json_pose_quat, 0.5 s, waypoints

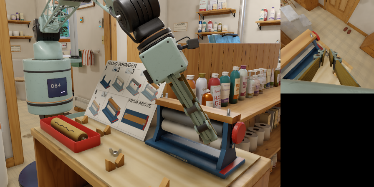R 1245 -107 148, 44 29 -85, 55 -83 0, 17. Camera 1519 -586 358, -71 67 -21, 68 73 0
{"arm": {"position": [1.245, -0.107, 0.148], "rotation": [0.078, -0.921, -0.279, -0.260], "gripper": 0.017}}

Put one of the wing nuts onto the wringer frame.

{"arm": {"position": [1.250, -0.034, 0.230], "rotation": [0.056, -0.940, -0.211, -0.262], "gripper": 0.009}}
